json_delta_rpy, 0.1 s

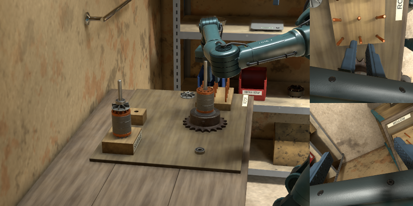R 289 -202 1194, 0 0 -100, 0 100 0, 110. L 438 112 953, -1 -23 -97, -100 3 0, 17. Base. Camera -180 1789 1579, 42 -82 -38, -89 -45 -2

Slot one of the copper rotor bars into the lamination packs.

{"left": {"position": {"x": -0.1, "y": -0.1, "z": -13.4}}}
